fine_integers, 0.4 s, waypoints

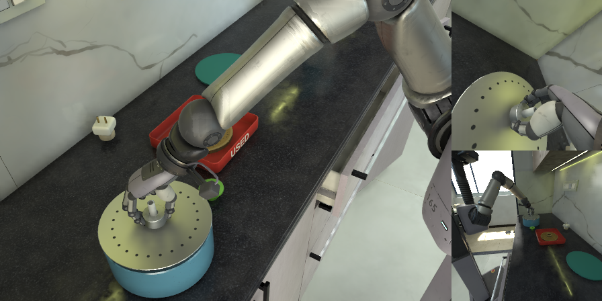R 575 -69 939, 0 0 -100, 100 7 0, 29, tips 13 18 104, 19 58 105, 5 60 105, -8 36 47. Base. Camera 467 378 1492, -3 -73 -68, -100 7 -3
57545,-6853,93927,21427,22946,43,2876,1316,1756,10419,1945,5831,10500,547,5952,10521,-847,3601,4700,0,0,0

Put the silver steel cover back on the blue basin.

57496,-6874,93104,21427,22938,53,1426,1602,4696,9339,1756,4319,10005,500,4446,9925,-842,3525,4747,2,6,1
